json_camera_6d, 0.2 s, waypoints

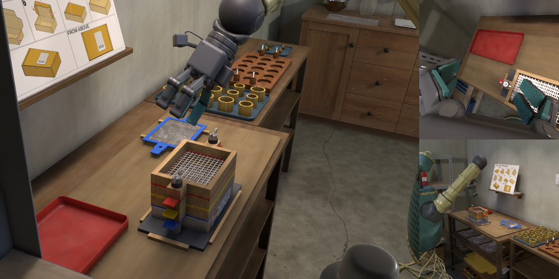R -64 -45 846, -54 84 4, 19 7 98, 112. Base. Camera 675, 6 -88 -48
{"arm": {"position": [-0.064, -0.045, 0.846], "rotation": [-0.822, -0.535, 0.195, 0.187, 0.069, 0.980], "gripper": 0.112}, "base": [0.000, 0.000, 0.000]}

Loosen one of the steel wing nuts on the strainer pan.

{"arm": {"position": [-0.065, -0.021, 0.861], "rotation": [-0.869, -0.451, 0.203, 0.262, -0.071, 0.962], "gripper": 0.072}, "base": [0.000, 0.000, 0.000]}
